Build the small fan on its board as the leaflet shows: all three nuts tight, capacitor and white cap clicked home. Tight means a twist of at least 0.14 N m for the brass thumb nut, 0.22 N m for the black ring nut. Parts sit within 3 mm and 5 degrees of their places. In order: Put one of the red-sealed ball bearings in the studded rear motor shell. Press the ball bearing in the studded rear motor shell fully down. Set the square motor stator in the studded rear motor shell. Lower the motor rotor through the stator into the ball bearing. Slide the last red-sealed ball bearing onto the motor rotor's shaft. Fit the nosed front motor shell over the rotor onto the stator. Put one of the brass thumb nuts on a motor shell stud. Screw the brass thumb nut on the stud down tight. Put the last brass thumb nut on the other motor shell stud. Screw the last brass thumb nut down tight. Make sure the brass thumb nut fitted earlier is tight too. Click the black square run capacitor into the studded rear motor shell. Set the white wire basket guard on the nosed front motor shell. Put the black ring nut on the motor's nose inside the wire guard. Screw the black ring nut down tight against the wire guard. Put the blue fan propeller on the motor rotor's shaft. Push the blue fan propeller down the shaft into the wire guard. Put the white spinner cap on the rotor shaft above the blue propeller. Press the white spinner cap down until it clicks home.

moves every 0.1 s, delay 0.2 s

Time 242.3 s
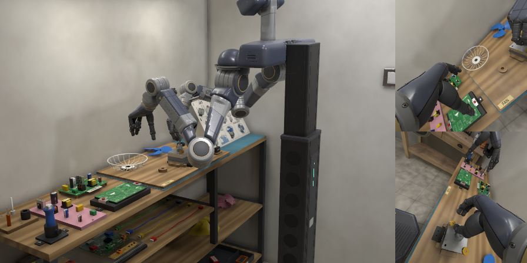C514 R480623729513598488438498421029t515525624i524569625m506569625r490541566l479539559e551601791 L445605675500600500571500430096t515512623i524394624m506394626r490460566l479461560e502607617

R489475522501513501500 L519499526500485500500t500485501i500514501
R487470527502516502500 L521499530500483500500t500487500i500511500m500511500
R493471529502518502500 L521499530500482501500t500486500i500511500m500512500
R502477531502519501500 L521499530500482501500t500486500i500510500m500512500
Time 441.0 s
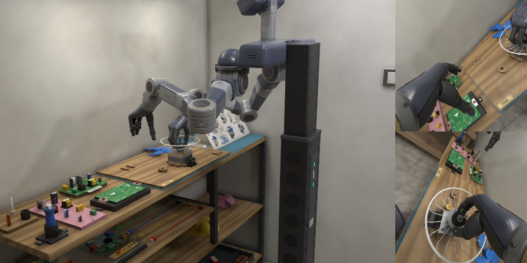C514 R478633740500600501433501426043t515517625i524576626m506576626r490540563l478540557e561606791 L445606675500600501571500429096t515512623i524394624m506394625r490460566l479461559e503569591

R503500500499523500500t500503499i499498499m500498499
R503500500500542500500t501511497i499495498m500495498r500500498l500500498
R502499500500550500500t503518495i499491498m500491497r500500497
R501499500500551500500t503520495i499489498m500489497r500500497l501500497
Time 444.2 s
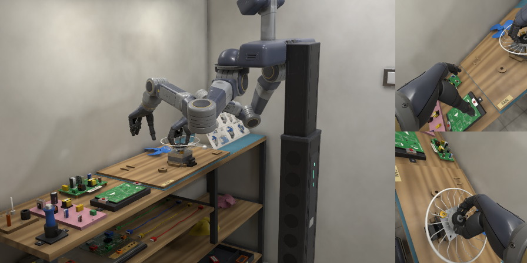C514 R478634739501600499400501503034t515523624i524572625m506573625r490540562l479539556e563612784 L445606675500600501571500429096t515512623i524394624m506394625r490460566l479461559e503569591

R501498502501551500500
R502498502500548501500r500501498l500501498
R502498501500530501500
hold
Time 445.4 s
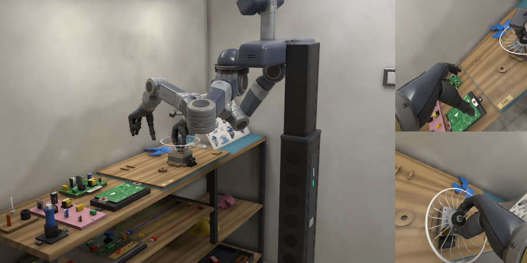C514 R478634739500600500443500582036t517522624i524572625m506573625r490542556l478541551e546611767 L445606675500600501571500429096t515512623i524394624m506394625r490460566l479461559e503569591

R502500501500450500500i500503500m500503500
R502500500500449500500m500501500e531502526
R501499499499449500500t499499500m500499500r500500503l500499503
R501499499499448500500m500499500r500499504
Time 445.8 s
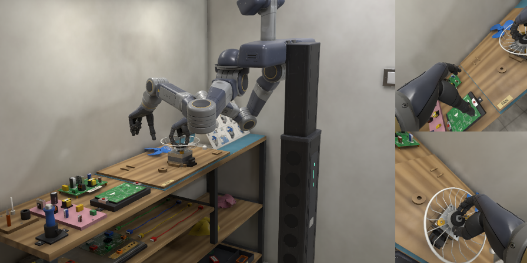C514 R478634740501600500405501533042t516519624i524575625m506576625r490541557l478541551e557613776 L445606676500600501571500429096t515512623i524394624m506394625r490460566l479461559e503569591

R501500500499448501500r500499507l501497504e507485528
R501500500499448501500l501499504
R501499501499449500500r500500504l501500504
R501498500498453500500t500504500i500496500m500496500r500500503l500500503
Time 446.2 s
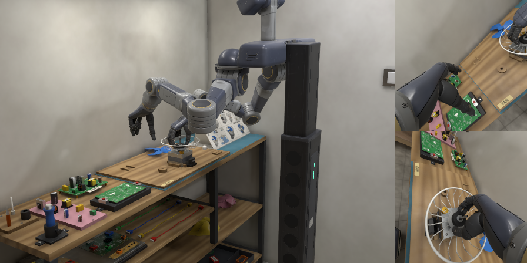C514 R478634740501600501410501456043t516518624i524576625m506576625r490540562l479539555e563610788 L445606675500600501571500429096t515512623i524394624m506394625r490460566l479461559e503569591

R501497499498472501500t500505500i500495500m500495500l500500502
R501498499499497501500i500495500m500495500
R502500500500523500500i499499500m500499500
R502500501500542500500t500512497i499496499m500496498r500501498l500500499
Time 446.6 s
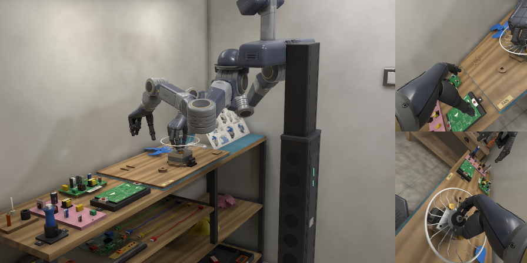C514 R478634739500600500445500417037t516521625i524573625m506573625r490540566l479539559e557601795 L445606675500600501571500429096t515512623i524394624m506394625r490460566l479461559e503569591

R502500500500550500500t502520495i499492498m500492497r500500497l501500497
R501499500500551500500t503521495i499490498m500489497r500500497
R501499500500551500500i498488498m500488497r500500497l501501497
R501499500500551500500r500500497e485509476
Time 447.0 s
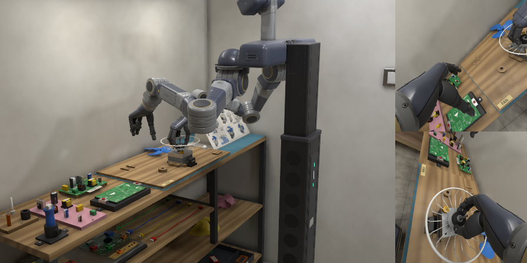C514 R478634739500600500406500465034t515523624i524573625m506573625r490540564l479539557e563608790 L446605675500600501571500429096t515512623i524394624m506394625r490460566l479461559e503569591

R501499500501552500500t502520495r500500497l500500498
R501499501501552500500r500500497l500500498
R501499501501551500500e465493472
R501499501501547500500t501516496i499492498m500492497l500500499
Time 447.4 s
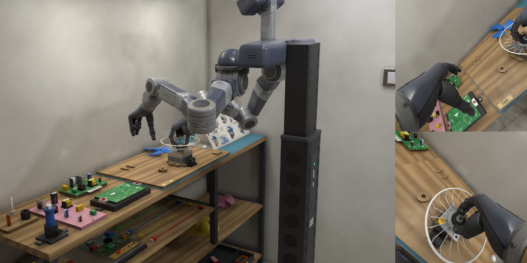C514 R478634739500600499413500550034t516523624i524572626m506572625r490540560l479540554e555613776 L445606675500600501571500429096t515512623i524394624m506394625r490460566l479461559e503569591

R502499501500528500500t500505499i500497499m500497499r500500501l500500501
R502499501500503500500t500499500i500501500m500501500
R502499501500477500500t500498500i500502500m500502500
R502500501500458500500t500498500i500504500m500504500e526506526
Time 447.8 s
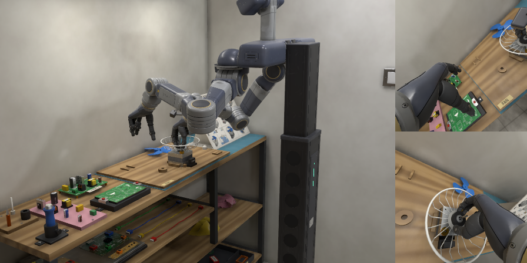C514 R478634739500600500441500580036t516521624i525573625m506572625r490540560l479540554e547611769 L445606675500600501571500429096t515512623i524394624m506394625r490460566l479461559e503569591

R502500500500450500500t499498500
R501500500499449500500e530501528
R501499499499448500500t499498500i499500500r500500502l500500502
R501499499500448501500t500499500r500500503l501499502
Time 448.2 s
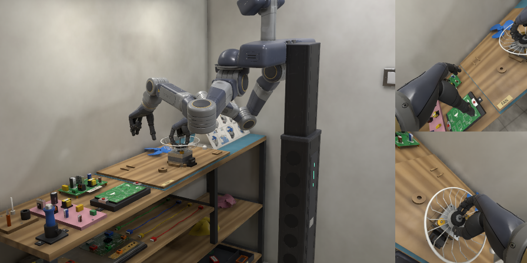C514 R478634740501600500403501523043t515519624i525576625m506576625r490540560l478540554e559613780 L446605676500600500571500429096t515512623i524394624m506394625r490460566l479461559e503569591

R501499500499449501500r500501503l501499503
R501499501499449500500r500500503
R501499501499449500500l500500502
R500498500499453500500t500504500i500496500m500496500r500500502l500500502
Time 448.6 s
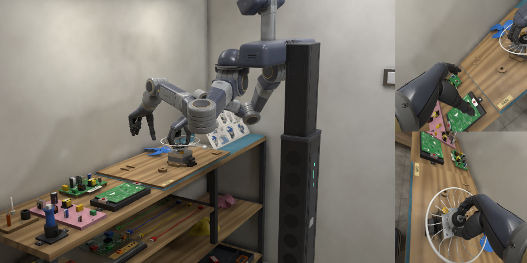C514 R478634740501600501410501456043t515518624i524576625m506576625r491540563l479539557e563609789 L445606675500600501571500429096t515512623i524394624m506394625r490460566l479461559e503569591

R500498499499472500500t500505500i500495500m500495500
R501499499499496501500t500505500i500495500m500495500
R503500500499523500500i500499500m500499500e513508499
R503500500500542500500t501512497i499496499m500496498r499500498l500501498
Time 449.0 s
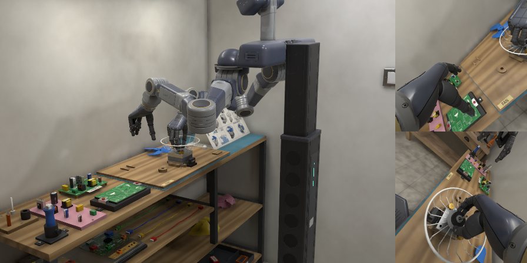C514 R477634740500600500445501417038t515520625i524573625m506573625r491540566l479539559e557601795 L445606676500600501571500429096t515512623i524394624m506394625r490460566l479461559e503569591

R501499501500550500500t502519495i499492498m500491497r500500497
R501499501500551500500t502520495i499490498m500488496r500500497l501500497
R500499501500551500500i499488498m499487496r500500497l501501498
R500499501501552500500r500500497l501501498
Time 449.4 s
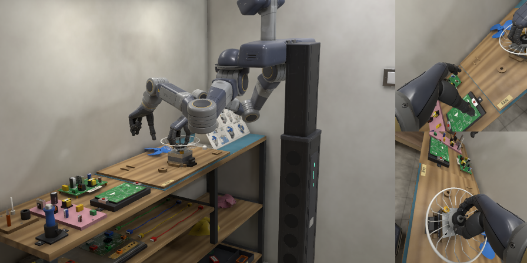C514 R478634739501600500407501464034t515524624i524572625m507574625r490540564l479540558e563607792 L446606675500600501571500429096t515512623i524394624m506394625r490460566l479461559e503569591

R501499501501552500500t502520495r500500497l500500498
R501499502501552500500r500500497l500500498e469498474
R501499502501551500500
R502498502501548500500t500517496i499491498m500490497r500501497l500501498
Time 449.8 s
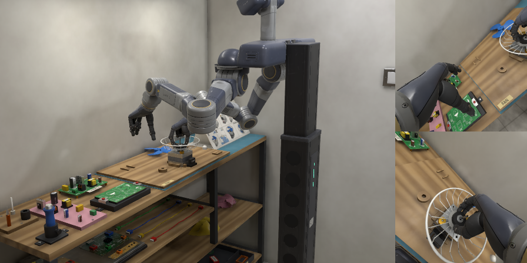C514 R478634739501600499413501550034t516523624i524571626m506572625r490540560l479540554e554612776 L445606675500600501571500429096t515512623i524394624m506394625r490460566l479461559e503569591

R502498501500530500500t499514497i499493498m500492498l500501498
R502498501500510500500t499515496
Rt500518496i498492498m500490497r499501499l500501499
Rt501516496i499493498m500491497l500501499
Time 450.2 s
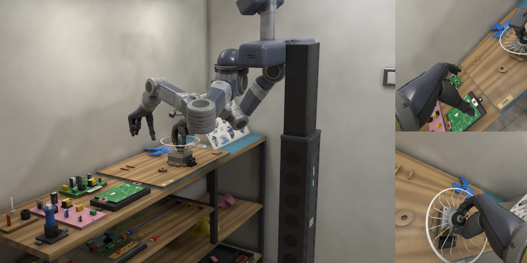C514 R477634739500600499445501583034t516522624i524571625m506572625r491541557l479541552e546610768 L445606675500600501571500429096t515512623i524394624m506394625r490460566l479461559e503569591

Rt500513497i499494499m500493498
R503499501500498500500t500504499i500498499m500498499r501500500
R502499501500493500500t500499500i500501500m500501500l500499501
R502499501500475500500t499498500i500502500m500502500e514503518
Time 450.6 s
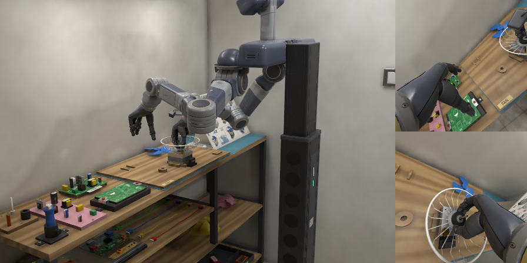C514 R478634739500600500444501583035t516522624i524571625m507572625r490542556l478542551e546610768 L445606675500600501571500429096t515512623i524394624m506394625r490460566l479461559e503569591

R502499501500457500500t499497500i500503500m500503500
R502500501500450500500e533505530
R502500500499448501500
R502500499499448501500t499499500r500498503l501499502e526496528
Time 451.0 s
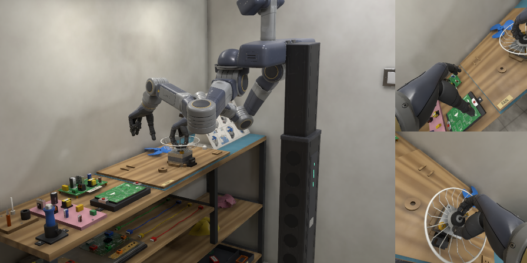C514 R478634740501600500414501551041t516519624i524574625m507575625r491542557l478541552e552612775 L445606675500600501571500429096t515512623i524394624m506394625r490460566l479461559e503569591

R501499499499448500500r499499506l501499504
R501499500499448500500r499499505l500500503
R501499500499449501500i499500500r500499503l500500503
R501499500499449501500r500500502
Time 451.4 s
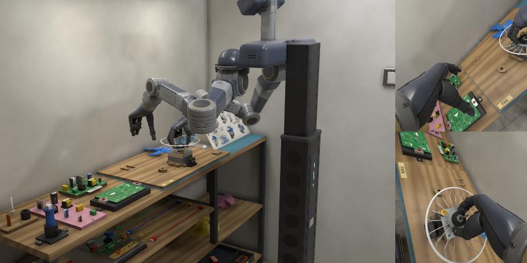C514 R478634739501600501406501465043t515518624i524575625m507576625r490540562l478540555e563608790 L445606675500600501571500429096t515512623i524394624m506394625r490460566l479461559e503569591

R501498501499452501500t500504500i500496500m500495500r500500504l501499504
R501498500498472501500t500505500i500496500
R501498500499497500500t500505500i500499500m500498500
R502499500500523500500t499500500m500499499
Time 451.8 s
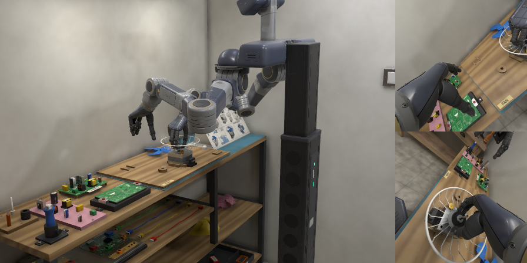C514 R478634740500600501444500417039t515520624i524574625m507574626r490540565l479540559e558601796 L445606675500600501571500429096t515512623i524394624m506394625r490460566l479461559e503569591

R502500500500542500500t500508498i499496499m500495498r500501499l500500499
R502499500500550500500t502516496i499491498m499491497r500500497l500500497
R501499500500551500500t503521495i499489498m499488497
R501499500500551500500r500500497l501500497e495515476
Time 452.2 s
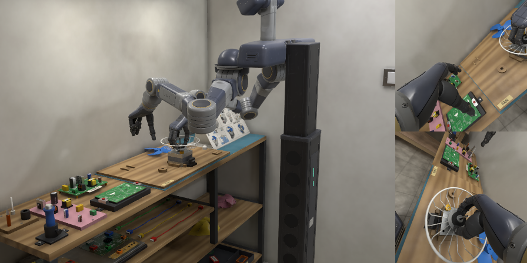C514 R478634740501600500415501447036t514522624i524573625m507573625r490540566l479539559e562604794 L445606675500600501571500429096t515512623i524394624m506394625r490460566l479461559e503569591

R501499500500552500500t503520495r500500497
R501499500501552500500r500500497l501500498
R501499500501551500500r500500497l500500498e468499473
R501499501501551500500
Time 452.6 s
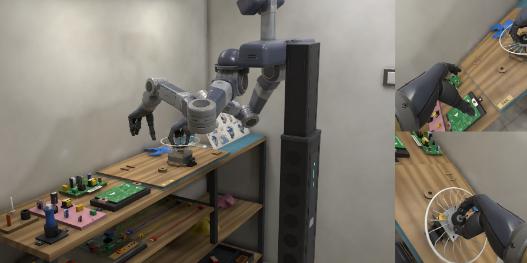C514 R478634739501600499405501532034t515522624i524572625m506572625r490540561l479539555e558612780 L445606675500600501571500429096t515512623i524394624m506394625r490460566l479461559e503569591

R501498501501548500500t502516497i499493499m500492498l500500499
R501498500501528500500t500506499i500498499m500498499r500500501
R501499500500503500500t499500500i500501500m500501500l500500501
R502499501500477500500t500498500i500502500m500502500e513502517
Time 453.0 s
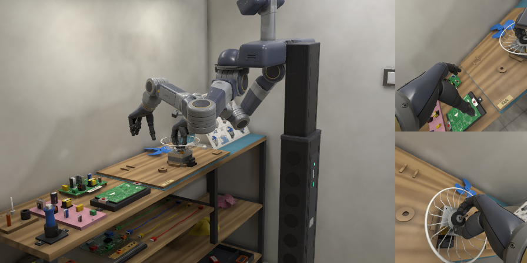C514 R478634739500600500441500581035t515522624i524572625m506572626r491540559l479540554e547610770 L445606675500600501571500429096t515512623i524394624m506394625r490460566l479461559e503569591

R502499501500458500500t500498500i500503500m500503500
R502500501500450500500
R501500500499448500500i500501500e531501529
R501500499499448500500t500499500r500500501l501500501
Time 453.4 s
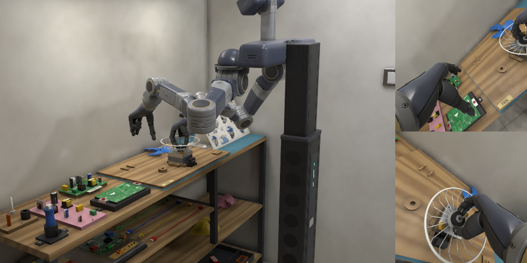C514 R478634740501600500414501551041t515519624i524575625m506575626r491540561l479540555e552611775 L445606676500600501571500429096t515512623i524394624m506394625r490460566l479461559e503569591

R502499499499449501500r500500502l500500502e517488529
R502499499499449501500t500499500
R501500500499448500500r500500502l500500502
R501499501499448500500r500500502l500500502
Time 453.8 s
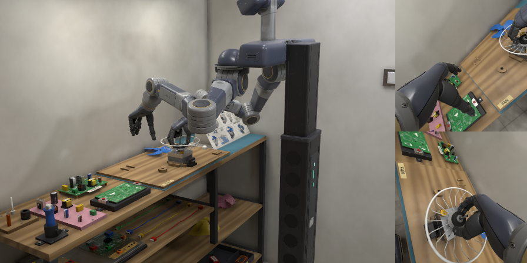C514 R478634739501600501406501465042t515518624i524576625m506576626r491540562l479539556e563607791 L445606675500600501571500429096t515512623i524394624m506394625r490460566l479461559e503569591

R500499501499453501500t500504500i500496500m500496500r499500503l500500503
R500498500499473501500t500505500m500495500
R501498499499497500500t500505500i500496500m500499500
R503499500499522500500i499499500m500498499
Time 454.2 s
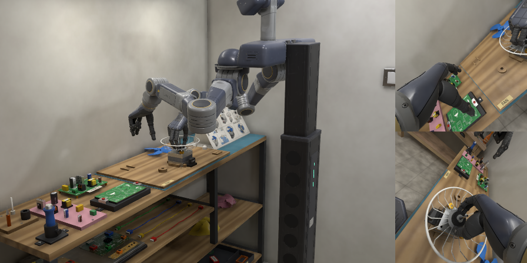C514 R478634740500600501443500418039t515520624i524574625m506574626r490540565l478539559e558600797 L445606676500600501571500429096t515512623i524394624m506394625r490460566l479461559e503569591

R503500500500542500500t501512497i499496499m500494498r500501498l501500498
R502500500500550500500t502519495i499492498m500490497r500500497
R501499500500551500500t503520495i499490498m500488497l501500497
R500499500500551500500i499489498m500487496r500500497
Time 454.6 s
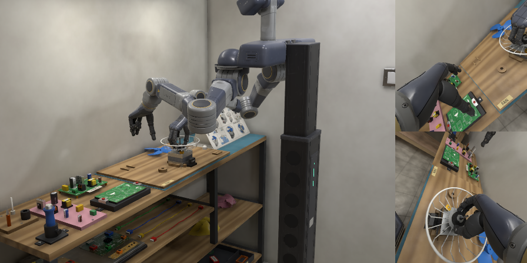C514 R478634739500600500415500447035t514523624i524573625m506574625r490540565l479540559e562603795 L445606675500600501571500429096t515512623i524394624m506394625r490460566l479461559e503569591

R500499500501552500500r500500497l501500498e484511473
R501499501501552500500t502520495r500500497l500500498
R501499501501552500500i498490498r500500497l500500498e468500472
R501499501501551500500
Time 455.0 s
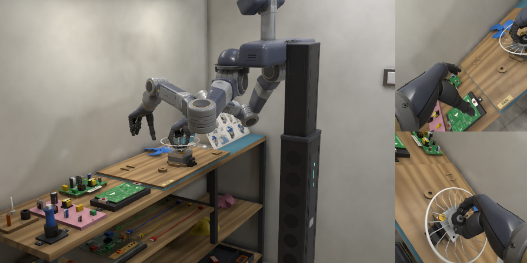C514 R478634739500600499403501522034t515523624i525572625m506572625r490540561l479540556e560611784 L445606675500600501571500429096t515512623i524394624m506394625r490460566l479461559e503569591

R501498501501548500500m499489497r500501497l500501498
R502498501500530500500
hold
R502498501500501500500t502521494r500501499l500501498
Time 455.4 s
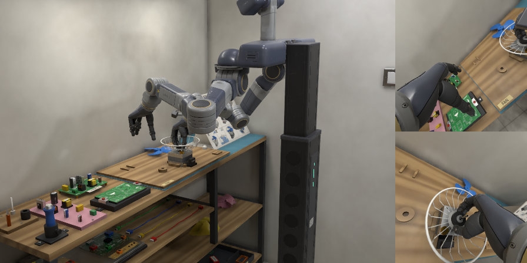C514 R478634739500600500442500581034t515523624i524572625m506572625r490540558l478540553e547610771 L445606675500600501571500429096t515512623i524394624m506394625r490460566l479461559e503569591

hold
Rt501516496i499493498m500492497
R502499501500498500500t500505499i500497499m500497499l500500501
R502499501500493500500t500499500i500501500m500501500r500499501
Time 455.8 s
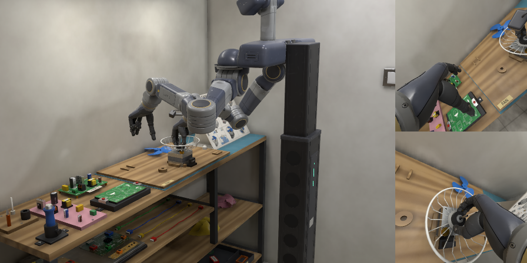C514 R478634739500600500445500583034t516523624i524572625m506572625r490541557l478541551e545610769 L445606676500600500571500429096t515512623i524394624m506394625r490460566l479461559e503569591

R502499501500475500500t499498500i500502500m500502500e514502519
R502499500500457500500t499497500i500503500m500504500l500499501
R502500500500450500500i500503500
R501500500499449500500i500501500e531500530
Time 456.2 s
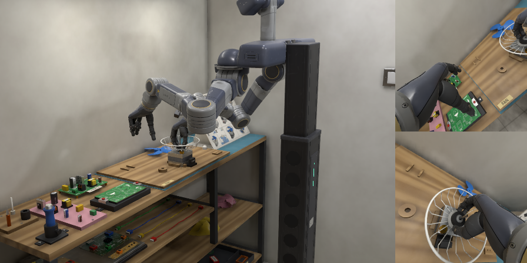C514 R478634740501600500419500558040t516519625i524574625m505574625r490540558l478541552e552611776 L445606675500600501571500429096t515512623i524394624m506394625r490460566l479461559e503569591

R501499499499449500500t499499500r500500501l501500501
R501499499499448501500r500500503l501499502e517487530
R501500500499448501500r500500504l501499504
R501500501499449500500i499500500m501500500r500499503
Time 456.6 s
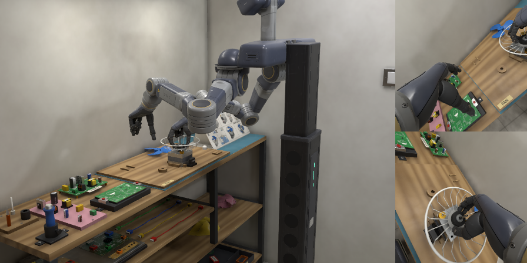C514 R478634739501600500400501494043t516518624i524575625m506576625r490540558l478540553e561610786 L445606676500600501571500429096t515512623i524394624m506394625r490460566l479461559e503569591

R501499500499449500500r500500502l500500503
R501499500499453501500t500504500i500497500m501496500r500500504l500500503
R500499500498472501500t500505500i500496500m500495500
R501499500499496500500t500505500i500496500m500495500
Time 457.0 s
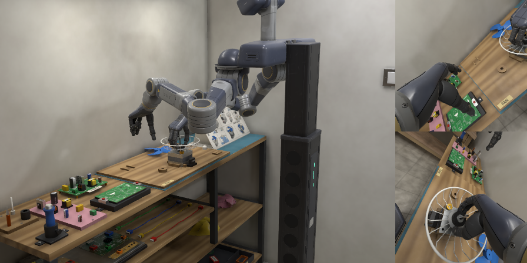C514 R478634740500600501433501426042t515518624i524575625m506576625r490540562l478539557e560601797 L445606675500600501571500429096t515512623i524394624m506394625r490460566l479461559e503569591

R502499500500522500500i500499500m500498499
R502499500500541500500t501511497i499496499m500495498r500501499l501500499
R502499500500548500500t502519495i499492498m499491497r500500497l501500497
R501499500500550500500t503521495i499490498m499489497
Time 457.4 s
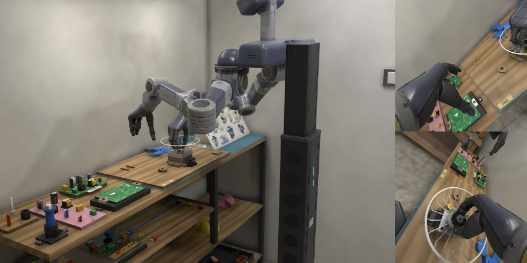C514 R478634740500600500421500438036t514522624i524573625m507573625r490540565l479539559e561602796 L445606675500600501571500429096t515512623i524394624m506394625r490460566l479461559e503569591

R501499500500551500500t503520495i499489498m500488496r500500497l501500497
R501499500500552500500r500500497e485513473
R501499500501552500500r500500497l500500498
R501499500501552500500m499489497r500500497l500500498
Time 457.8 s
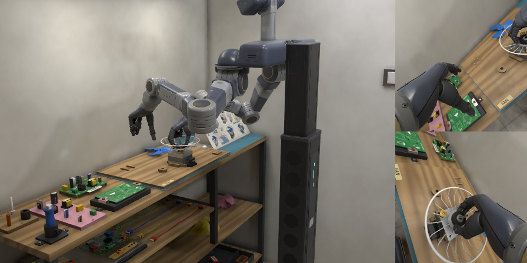C514 R478634740501600499400501501034t515523624i524572625m506572625r490540562l479539556e562609789 L445606675500600501571500429096t515512623i524394624m506394625r490460566l479461559e503569591

R501499500501552500500e465496468
R501498500501549500500t502517496i499492499m499492498l500500498
R501498500501530500500t500506499i500497500m500497499r500500501l500501500
R501498501500506500500t500499500i500501500m501501500l500500501
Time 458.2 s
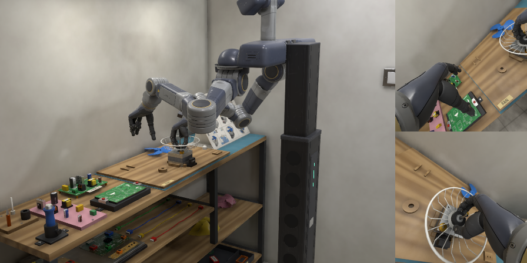C514 R478634739500600499430501571034t515523624i524572625m506572625r491540559l479539554e550610775 L445606675500600500571500429096t515512623i524394624m506394625r490460566l479461559e503569591

R502499501500479500500t500498500i500502500m501502500
R502499501500459500500t500498500i500503500m500503500e525504528
R502499500500450500500
R502500500500449500500e531499531
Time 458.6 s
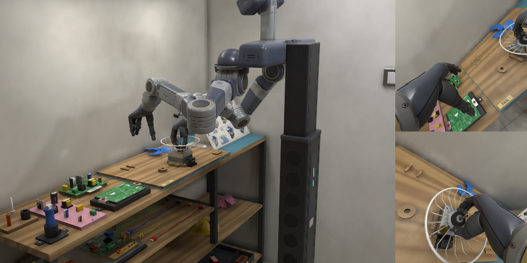C514 R478634740500600500420500560040t515520624i524574625m507574625r491540560l479540554e551610776 L445606675500600501571500429096t515512623i524394624m506394625r490460566l479461559e503569591

R501500499499449500500t500499500r500500501l500500501
R501499499499448500500r500500502l500500502
R501499500499448501500l501499502
R501500500499449500500r500500502l501499502
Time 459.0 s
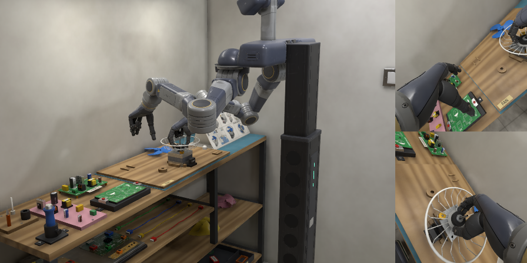C514 R478634739501600500400501496042t515519624i524576625m506575625r491540560l479539555e560609786 L445606675500600501571500429096t515512623i524394624m506394625r490460566l479461559e503569591

R501500501499449500500r500500502l500500502
R501499501499451500500t500504500i500496500m500496500r499501504l500500503
R501498499499470501500t500505500i500495500m500495500e486485506
R501499499499494501500t500505500i500495500m500500499
